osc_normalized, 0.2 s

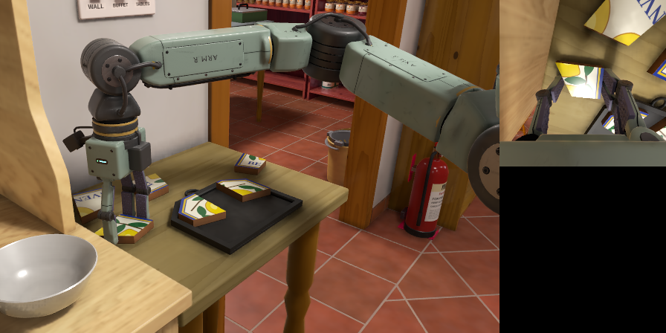R 712 246 25, 0 0 -100, 44 -90 0, 64. Base. Camera 152 593 409, 60 -69 -41, -74 -67 4

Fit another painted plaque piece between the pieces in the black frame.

[0.000, 0.000, 0.051, -0.003, -0.001, 0.015, 0.08, 0.000, 0.000, 0.000]
